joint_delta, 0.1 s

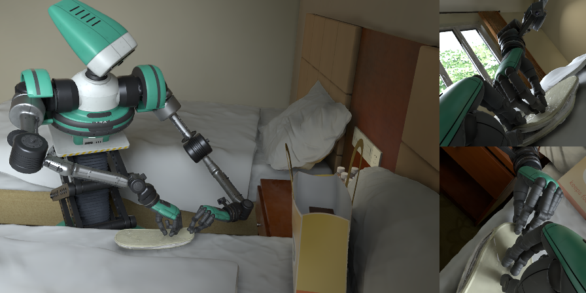R joints 94 16 -104 89 -117 34 -167, 505 127 29, 0 2 -100, 35 94 2, 6, tips 16 35 123, 24 58 126, 6 54 124, -10 41 63, -21 40 58. L joints 44 33 -23 50 133 -92 -113, 527 202 33, 7 -82 -57, -5 57 -82, 0, tips 15 -34 124, 24 -46 124, 6 -46 125, -10 -43 56, -22 -42 51. Torso joints 68. Camera 1709 -420 819, -81 49 -34, 50 86 5

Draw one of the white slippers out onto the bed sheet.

R499505498504498500500494t502523490i497485494m499490495r500500497l501500498 Lt503472488i495513494m498512492r500501501l500500500
